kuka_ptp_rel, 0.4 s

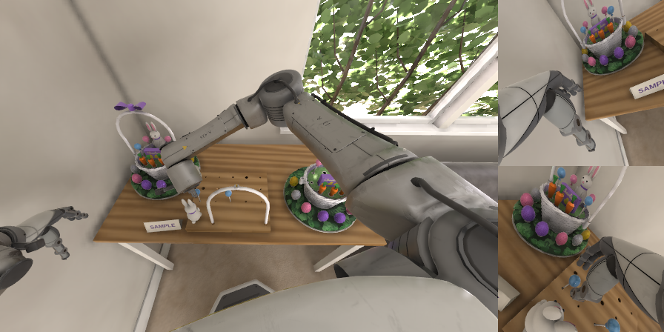R joints 89 19 -98 92 -131 70 -74, 567 83 134, 0 1 -100, 100 0 0, 50, tips 13 18 134, 25 84 136, 7 84 135, -10 44 71. L joints -12 58 0 135 38 -72 35, 465 442 184, 0 0 -100, -100 0 0, 104, tips 9 10 133, 25 -112 135, 6 -113 135, -11 -113 131. Torso joints 783. Base. Head -17 49. Camera 129 -20 719, 63 -20 -75, -29 -96 0

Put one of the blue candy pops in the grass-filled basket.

R: PTP_REL {A1 -0.53, A2 -0.54, A3 -0.48, A4 -0.82, A5 -0.19, A6 -0.15, A7 -0.27}
R: GRIP(46.6)
R: SET_thumb({thumb_x 0.7, thumb_y 3.7, thumb_z 0.7})
R: SET_index({index_x -0.2, index_y -2.8, index_z 0.8})
R: SET_middle({middle_x 0.0, middle_y -2.6, middle_z 0.2})
